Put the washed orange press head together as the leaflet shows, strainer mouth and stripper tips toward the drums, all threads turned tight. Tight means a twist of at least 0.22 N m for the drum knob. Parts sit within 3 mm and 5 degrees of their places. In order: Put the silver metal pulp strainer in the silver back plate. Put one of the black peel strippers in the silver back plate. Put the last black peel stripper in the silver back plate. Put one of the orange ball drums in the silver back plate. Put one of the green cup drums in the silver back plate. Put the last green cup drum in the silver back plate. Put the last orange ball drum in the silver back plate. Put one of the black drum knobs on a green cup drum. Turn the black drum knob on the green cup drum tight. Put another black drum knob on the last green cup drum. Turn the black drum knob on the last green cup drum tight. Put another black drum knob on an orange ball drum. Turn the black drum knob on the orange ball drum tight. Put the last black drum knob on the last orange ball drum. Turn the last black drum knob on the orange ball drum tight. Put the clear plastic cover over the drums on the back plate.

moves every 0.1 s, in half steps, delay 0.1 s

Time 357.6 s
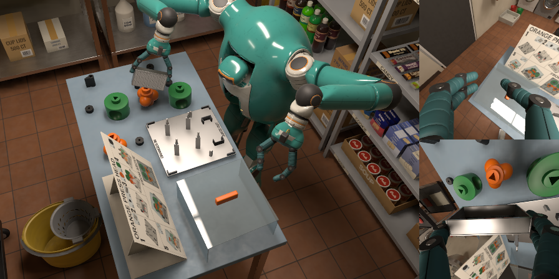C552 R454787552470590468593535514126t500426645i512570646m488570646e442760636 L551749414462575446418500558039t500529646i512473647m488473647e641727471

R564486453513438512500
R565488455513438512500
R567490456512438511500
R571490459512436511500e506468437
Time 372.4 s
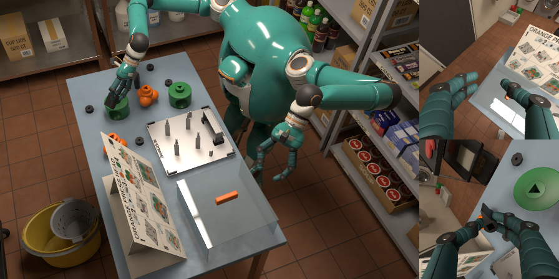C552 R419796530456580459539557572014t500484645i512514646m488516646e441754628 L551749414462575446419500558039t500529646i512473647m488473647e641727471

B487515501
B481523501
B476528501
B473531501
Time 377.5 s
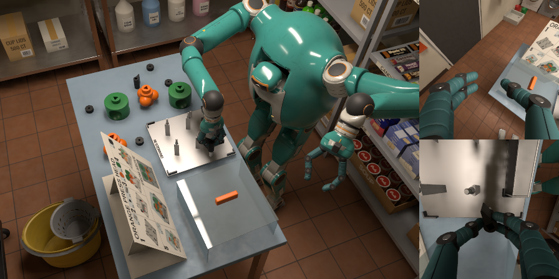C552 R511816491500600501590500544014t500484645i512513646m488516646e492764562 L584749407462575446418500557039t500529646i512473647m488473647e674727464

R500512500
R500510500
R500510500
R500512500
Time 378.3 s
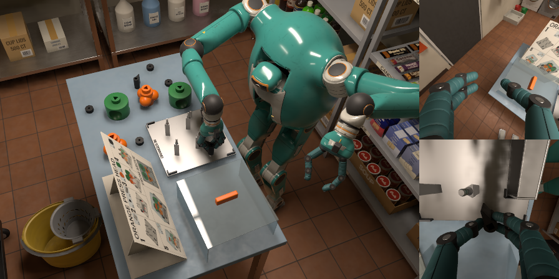C552 R511821491500600501590499545014t500484645i512513646m488516646e492767562 L584749407462575446418500557039t500529646i512473647m488473647e674727464

R500512500
R500512500
R500510500
R502510501
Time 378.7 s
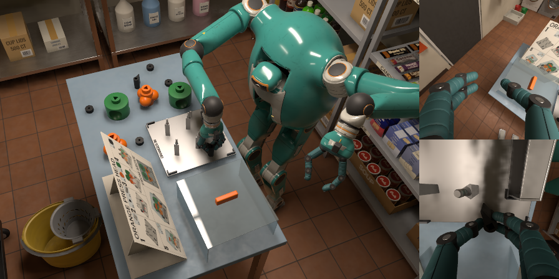C552 R511823491500600501590500545014t500484645i512513646m488516646e492768563 L584749407462575446418500557039t500529646i512473647m488473647e674727464

R502512501
R500512500
R500508500
Rt500512495i500493498m500487495
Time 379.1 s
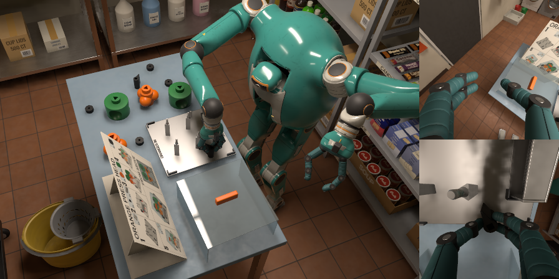C552 R511825491500600501590500545014t500484645i512513646m488516646e492769563 L584749407462575446418500557039t500529646i512473647m488473647e674727464

Rt500514494i500492497m500486495
R500498500t500517492i500489496m500484493
R500496500m500484494
hold
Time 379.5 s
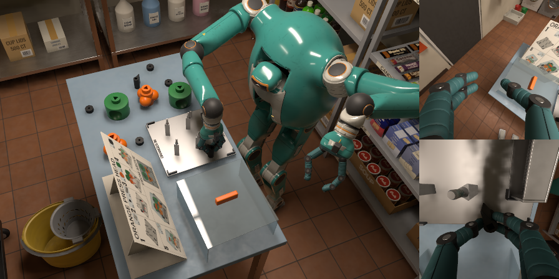C552 R511825491500600501590499545013t500485645i512513646m488516646e492769563 L584749407462575446418500557039t500529646i512473647m488473647e674727464

Ri500490496
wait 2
R500498500t500510496i500494498m500490497
Rt500502500i500499500m500498500
Rt500499500i500501500m500501500
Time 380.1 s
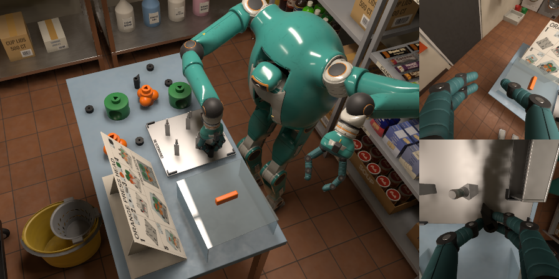C552 R511825491500600501590500545013t500485645i512513646m488516646e492769563 L584749407462575446418500557039t500529646i512473647m488473647e674727464

R500498500t500498500i500502500m500502500
R500496500t500497499i500504499m500503499
R500492500t500494500i500508500m500506500
R500470500t500489500i500513500m500511500
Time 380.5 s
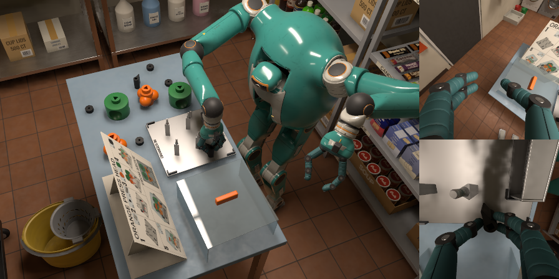C552 R511824491500600501590500545018t500482645i512516646m488519647e492768563 L584749407462575446418500557039t500529646i512473647m488473647e674727464

R498442501498498501500i500510501m500508500
R494418507484490506500
R487410517472480511500
R471420538464468519500
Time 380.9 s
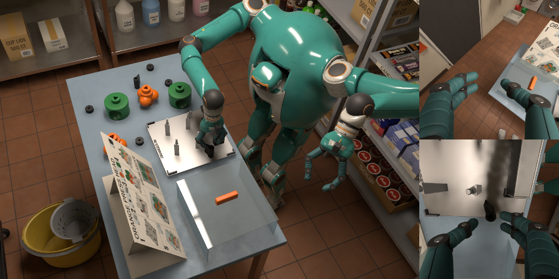C552 R511813491498600496588504547039t500472645i512527646m488528647e490763565 L584749407462575446418500557039t500529646i512473647m488473647e674727464

R454438558462460527500i500501500
R444460572469452533500
R439472577478448538500
R436484578489448541500
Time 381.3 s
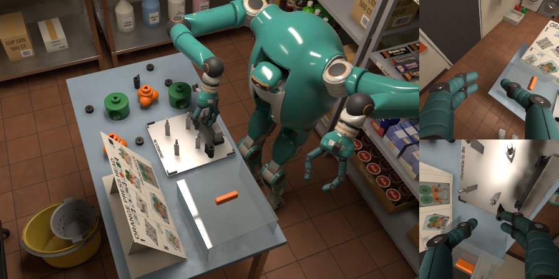C552 R501798502484593467567534565040t500471645i512528647m488528646e477757586 L584749407462575446418500557039t500529646i512473647m488473647e674727464

R436490578499448543500
R437496576509448544500
R437498574516450543500
R438500571522450541500
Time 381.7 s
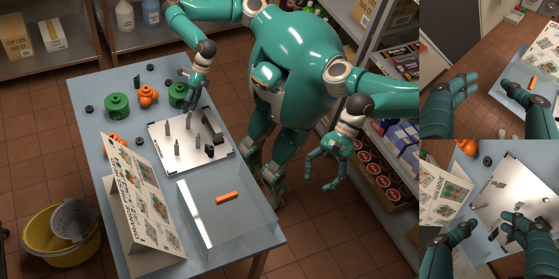C552 R487795519470585456523551583040t500471645i512528647m488528646e472754611 L584749407462575446418500557039t500529646i512473647m488473647e674727464

R439502569527450538500
R439504569532450537500
R441506569534450536500
R441506569537450532500
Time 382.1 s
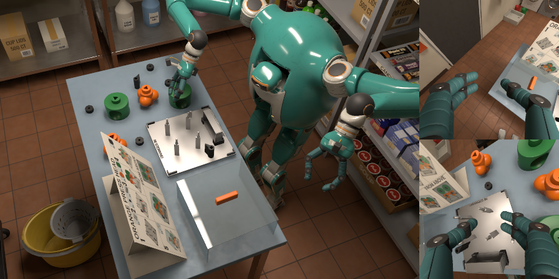C552 R474796534461583459477534591040t500471645i512528647m488528646e474749629 L584749407462575446418500557039t500529646i512473647m488473647e674727464

R439508569538450530500
R439508569539450527500e522476557
R439510569541450523500e522476549
R437512568542448519500
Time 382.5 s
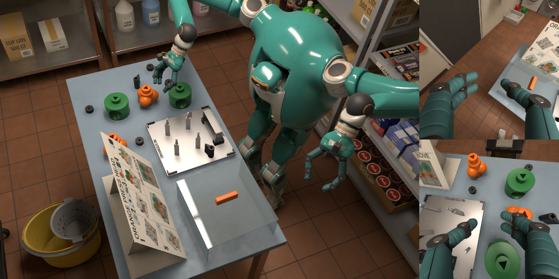C552 R460797550456583467440500580040t500471645i512528647m488528646e478744643 L584749407462575446418500557039t500529646i512473647m488473647e674727464

R434514570544448514500
R433518573546448506500
R433520573546448500500
R433526573542448488500
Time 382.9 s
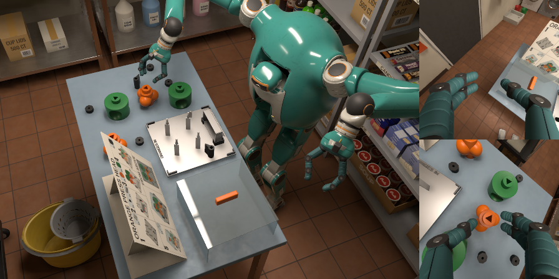C552 R446801565458588479417471547040t500471645i512528647m488528646e482742651 L584749407462575446418500557039t500529646i512473647m488473647e674727464

R432532571539448477500
R438542564533452467500
R447550552527458461500
R464550534518466463500
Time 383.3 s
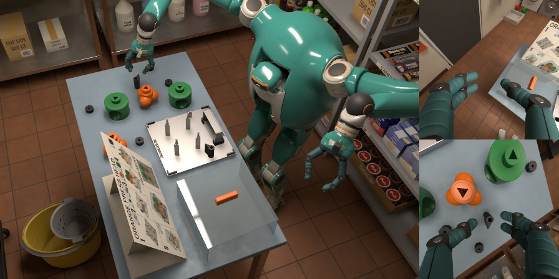C552 R432808581478597492403478505040t500471645i512528647m488528646e481744650 L584749407462575446418500557039t500529646i512473647m488473647e674727464

R479544517511476472500
R492526508506488485500
hold
hold
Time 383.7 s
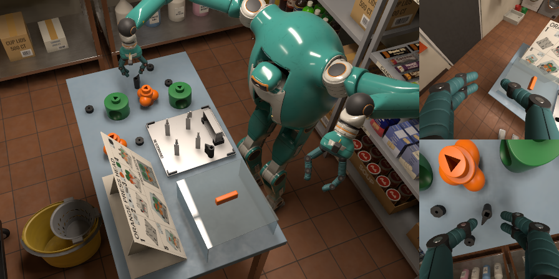C552 R428817586500600499401500486040t500471645i512528647m488528646e477750642 L584749407462575446418500557039t500529646i512473647m488473647e674727464

hold
hold
hold
R500502500
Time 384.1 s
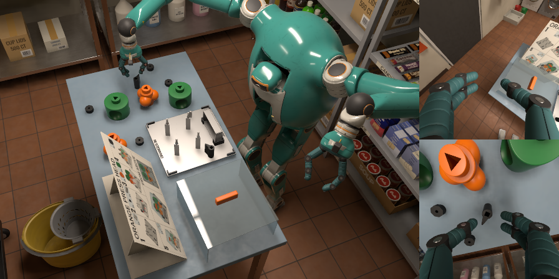C552 R428817586500600500401500486040t500471645i512528647m488528646e477749642 L584749407462575446418500557039t500529646i512473647m488473647e674727464

hold
R500502500
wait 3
R505524497
R511548497501500498500e497510495
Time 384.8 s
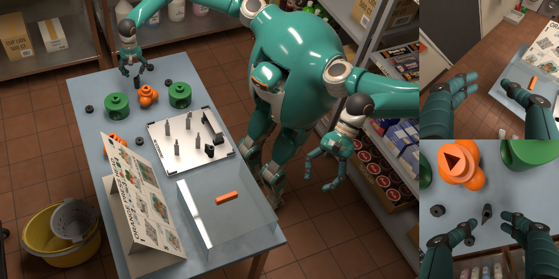C552 R428817586499600500401499486040t500471645i512528647m488528646e477750642 L584749407462575446418500557039t500529646i512473647m488473647e674727464

R509552498
R502540499
R502526501
hold
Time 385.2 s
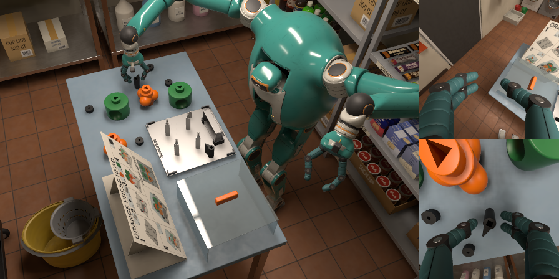C552 R429827586500600500401500486040t500471645i512528647m488528646e476752641 L584749407462575446418500557039t500529646i512473647m488473647e674727464

hold
hold
Rt500503500i500496500m500496500
Rt500511500i500488500m500488500
Ri500488500
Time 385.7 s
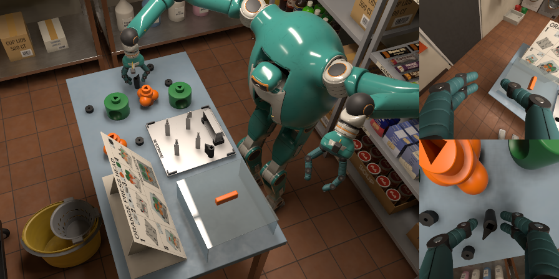C552 R429828586500600500401500486037t500472645i512526647m488526646e476753641 L584749407462575446418500557039t500529646i512473647m488473647e674727464

Rt500511500i500488500m500488500
Rt500502500i500498500m500498500
Rt500507498i500494498m500494498
Rt500514494i500490496m500489495
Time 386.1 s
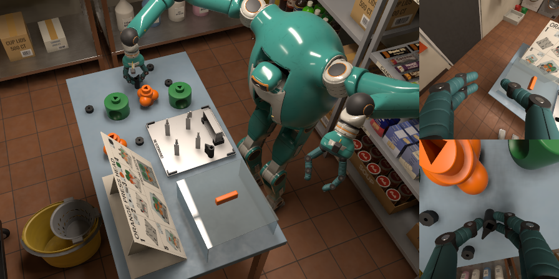C552 R429828586500600500401500486018t500481645i512516647m488517647e476753641 L584749407462575446418500557039t500529646i512473647m488473647e674727464

Rt500518492i500487494m500485494
R500494500t500514494i500491496m500488495
R500470500t500511496i500493498m500488496
R500444500499504504500i500494498
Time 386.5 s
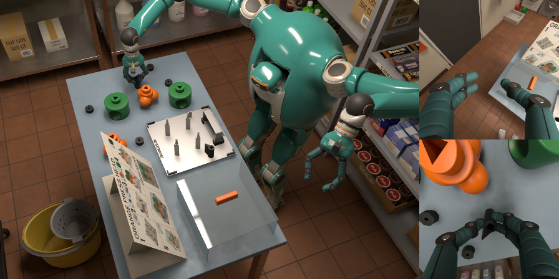C552 R429827586500600500401500486013t500484644i512512645m488516646e476753641 L584749407462575446418500557039t500529646i512473647m488473647e674727464

R504434499495514519500
R509434496489526534500
R521438491483536541500
R529444483477544541500
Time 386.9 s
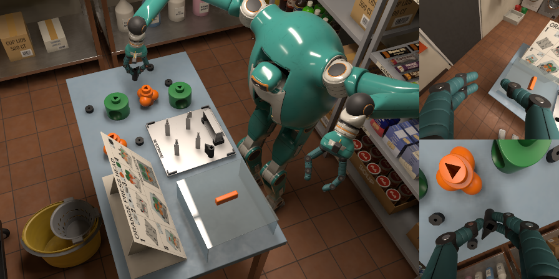C552 R430813585482598495402482500014t500484645i512513645m488516646e480746648 L584749407462575446418500557039t500529646i512473647m488473647e674727464

R538454475471550534500
R544462468467552524500
R548470467463552515500
R550476466461554508500
